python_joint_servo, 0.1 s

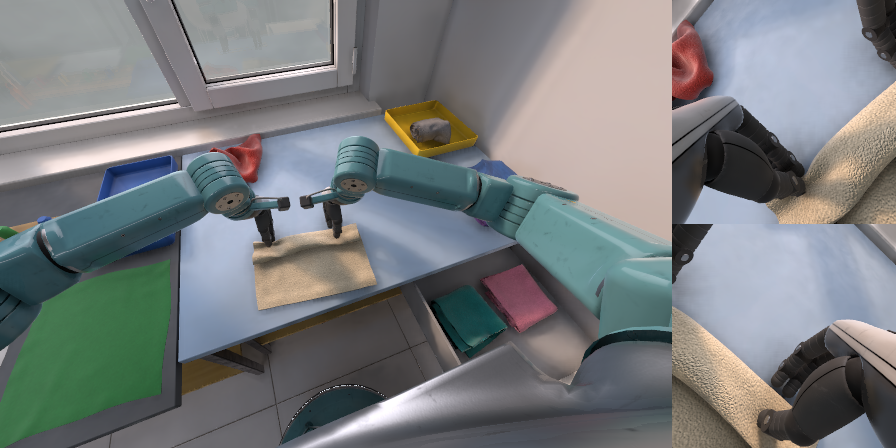R joints 66 35 -63 111 44 -92 69, 510 -133 731, -30 8 -95, 95 -8 -30, 25, tips 15 27 124, 21 67 125, 4 67 125. L joints 86 18 -85 92 55 -79 65, 535 17 731, -31 1 -95, -93 18 31, 0, tips 14 -37 126, 21 -48 125, 4 -50 126. Torso joints 162. Base. Head -20 54. Camera 203 -25 1203, 55 -20 -81, -34 -94 0
right.servo_j([1.156, 0.614, -1.097, 1.930, 0.765, -1.611, 1.204])
right.gripper.move(0.025)
right.move_thumb(0.015, 0.027, 0.124)
right.move_index(0.021, 0.067, 0.125)
right.move_middle(0.004, 0.067, 0.125)
left.servo_j([1.499, 0.316, -1.488, 1.609, 0.961, -1.373, 1.143])
left.gripper.move(0.000)
left.move_thumb(0.014, -0.037, 0.126)
left.move_index(0.021, -0.048, 0.125)
left.move_middle(0.004, -0.050, 0.126)
torso.move(0.162)
base.move(0.000, 0.000, 0.000)
head.move(-0.351, 0.951)

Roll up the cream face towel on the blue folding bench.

right.servo_j([1.155, 0.614, -1.097, 1.934, 0.764, -1.614, 1.206])
right.move_index(0.021, 0.067, 0.126)
left.servo_j([1.498, 0.319, -1.488, 1.616, 0.960, -1.374, 1.146])
left.move_thumb(0.016, -0.053, 0.121)
left.move_index(0.020, -0.040, 0.122)
left.move_middle(0.004, -0.047, 0.124)
